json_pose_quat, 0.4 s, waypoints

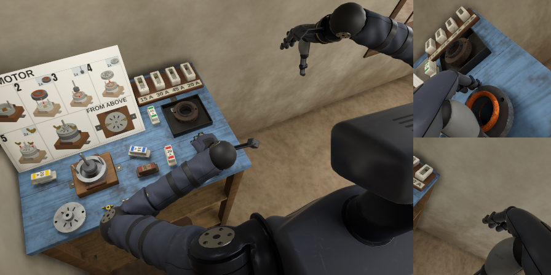R 542 -179 272, 0 0 -100, 100 0 0, 96, tips 15 -12 123, 21 106 124, 4 106 125, -13 107 122, -28 104 102. L 424 112 30, -1 0 -100, -100 -2 1, 96, tips 15 14 122, 21 -103 125, 4 -108 125, -13 -109 120, -28 -106 101. Base. Camera 16 292 844, 50 -20 -84, -32 -95 3
{"right": {"position": [0.542, -0.179, 0.272], "rotation": [0.000, -0.707, -0.707, 0.000], "gripper": 0.096, "thumb": [0.015, -0.012, 0.123], "index": [0.021, 0.106, 0.124], "middle": [0.004, 0.106, 0.125], "ring": [-0.013, 0.107, 0.122], "little": [-0.028, 0.104, 0.102]}, "left": {"position": [0.424, 0.112, 0.030], "rotation": [0.004, 0.715, -0.699, -0.001], "gripper": 0.096, "thumb": [0.015, 0.014, 0.122], "index": [0.021, -0.103, 0.125], "middle": [0.004, -0.108, 0.125], "ring": [-0.013, -0.109, 0.120], "little": [-0.028, -0.106, 0.101]}, "base": [0.000, 0.000, 0.000]}

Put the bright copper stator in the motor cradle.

{"right": {"position": [0.542, -0.179, 0.271]}, "left": {"rotation": [0.000, 0.715, -0.699, 0.000], "gripper": 0.069, "thumb": [0.015, -0.002, 0.125], "index": [0.021, -0.097, 0.126], "middle": [0.004, -0.094, 0.125], "ring": [-0.013, -0.092, 0.121], "little": [-0.027, -0.096, 0.107]}, "base": [0.000, 0.000, -0.001]}
